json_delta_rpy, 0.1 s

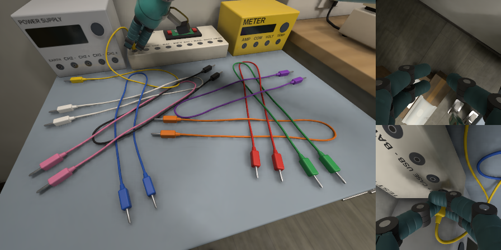R 600 8 68, 47 47 -75, -87 42 -28, 0, tips 0 -5 143, 12 -3 141, -12 13 147. L 449 422 236, 14 31 -94, 52 -83 -19, 19, tips 0 19 145, 12 -17 147, -12 -17 147. Base. Head -15 52. Camera 179 -19 237, 59 -15 -79, -25 -97 0

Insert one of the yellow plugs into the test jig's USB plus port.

{"right": {"position": {"x": 0.1, "y": -0.1, "z": -0.5}}}
